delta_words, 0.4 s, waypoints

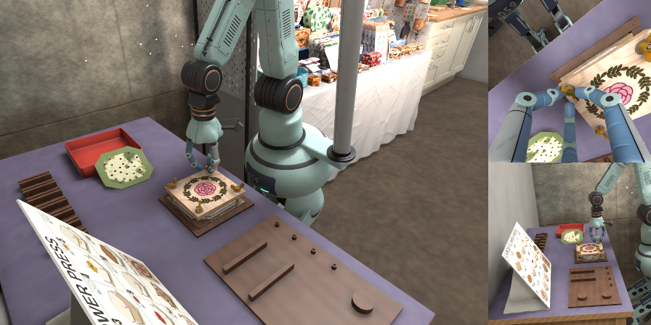R -98 494 743, 0 100 0, -38 0 -92, 20, tips 0 -18 146, 16 9 147, -16 9 147. Base. Camera 560, 1 54 84, 100 -1 0

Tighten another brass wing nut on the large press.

R left 1 away 3 cw 14t500500500i500500500m500500500 B500500500
